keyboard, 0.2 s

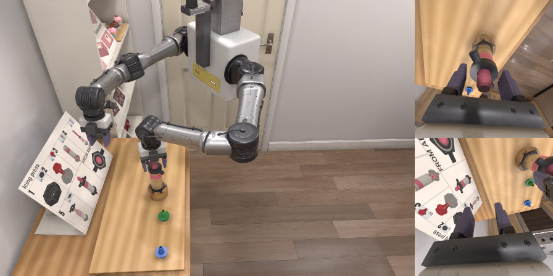R -376 735 833, -1 99 -10, 99 0 -10, 42. L -191 845 825, 0 100 0, 96 0 29, 63. Base. Camera 1031, 1 65 76, 100 -1 0

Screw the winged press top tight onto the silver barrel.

L> q19
